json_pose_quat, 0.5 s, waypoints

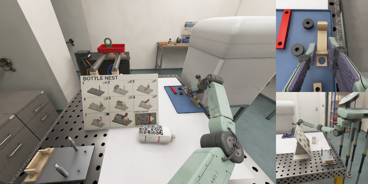R 929 -417 49, 69 4 -72, 7 -100 0, 23. Base. Head 0 34. Camera 244 0 503, 83 0 -56, 0 -100 0
{"arm": {"position": [0.929, -0.417, 0.049], "rotation": [0.011, -0.926, -0.033, -0.375], "gripper": 0.023}, "base": [0.000, 0.000, 0.000], "head": [-0.001, 0.600]}

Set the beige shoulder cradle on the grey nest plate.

{"arm": {"position": [0.930, -0.417, 0.088], "gripper": 0.013}}
